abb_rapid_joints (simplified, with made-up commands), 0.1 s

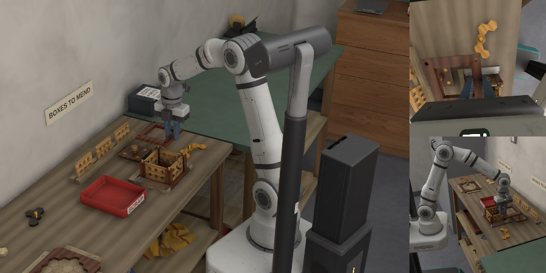R joints 6 18 107 1 55 67, 541 -52 106, 0 1 -100, -96 -28 0, 20. Torso joints 432. Base. Camera -743 1175 1167, 58 -63 -51, -73 -68 1
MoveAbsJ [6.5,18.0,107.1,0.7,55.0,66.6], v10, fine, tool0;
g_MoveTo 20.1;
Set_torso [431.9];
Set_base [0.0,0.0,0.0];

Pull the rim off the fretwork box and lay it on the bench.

MoveAbsJ [9.4,23.9,98.4,0.5,57.5,63.8], v400, fine, tool0;
g_MoveTo 0.0;
Set_base [0.2,0.0,0.0];
